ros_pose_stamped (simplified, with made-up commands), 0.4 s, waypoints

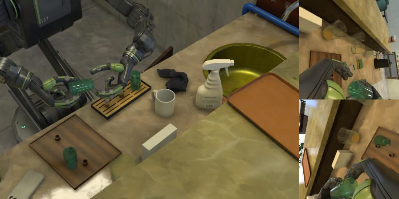R 526 -231 245, 41 91 -1, 65 -30 -70, 35, tips 15 19 124, 24 69 125, 7 70 125, -10 43 56, -22 42 51. L 555 -161 246, -42 -91 0, -73 34 60, 55, tips 15 -11 125, 24 -81 125, 7 -82 125, -10 -41 65, -22 -39 60. Base. Camera 1336 -747 1153, -48 51 -71, 71 70 2
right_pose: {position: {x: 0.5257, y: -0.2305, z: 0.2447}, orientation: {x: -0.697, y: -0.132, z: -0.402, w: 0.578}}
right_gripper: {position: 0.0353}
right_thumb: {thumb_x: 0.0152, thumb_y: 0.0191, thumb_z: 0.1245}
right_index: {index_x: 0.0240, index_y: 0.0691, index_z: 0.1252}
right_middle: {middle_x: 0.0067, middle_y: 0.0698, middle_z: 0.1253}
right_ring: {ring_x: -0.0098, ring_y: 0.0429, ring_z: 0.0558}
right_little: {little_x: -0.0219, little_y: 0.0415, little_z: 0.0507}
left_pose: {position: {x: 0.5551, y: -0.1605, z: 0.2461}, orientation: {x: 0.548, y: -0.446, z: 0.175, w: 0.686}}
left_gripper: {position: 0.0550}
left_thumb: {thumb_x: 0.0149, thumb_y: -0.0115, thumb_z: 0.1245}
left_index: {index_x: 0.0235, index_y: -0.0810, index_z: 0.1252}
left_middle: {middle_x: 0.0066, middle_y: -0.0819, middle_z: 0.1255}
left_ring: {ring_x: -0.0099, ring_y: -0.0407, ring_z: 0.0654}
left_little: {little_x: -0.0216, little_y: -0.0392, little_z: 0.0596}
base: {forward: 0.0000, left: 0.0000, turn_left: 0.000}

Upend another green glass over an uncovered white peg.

right_pose: {position: {x: 0.5257, y: -0.2306, z: 0.2449}, orientation: {x: -0.696, y: -0.134, z: -0.405, w: 0.578}}
right_gripper: {position: 0.0203}
right_thumb: {thumb_x: 0.0170, thumb_y: 0.0396, thumb_z: 0.1194}
right_index: {index_x: 0.0229, index_y: 0.0589, index_z: 0.1232}
right_middle: {middle_x: 0.0064, middle_y: 0.0594, middle_z: 0.1221}
right_ring: {ring_x: -0.0099, ring_y: 0.0431, ring_z: 0.0556}
right_little: {little_x: -0.0216, little_y: 0.0415, little_z: 0.0507}
left_pose: {position: {x: 0.5441, y: -0.1840, z: 0.2466}, orientation: {x: 0.548, y: -0.445, z: 0.176, w: 0.686}}
left_gripper: {position: 0.0468}
left_thumb: {thumb_x: 0.0149, thumb_y: -0.0154, thumb_z: 0.1245}
left_index: {index_x: 0.0235, index_y: -0.0785, index_z: 0.1252}
left_middle: {middle_x: 0.0066, middle_y: -0.0793, middle_z: 0.1254}
left_ring: {ring_x: -0.0099, ring_y: -0.0405, ring_z: 0.0653}
left_little: {little_x: -0.0214, little_y: -0.0394, little_z: 0.0592}
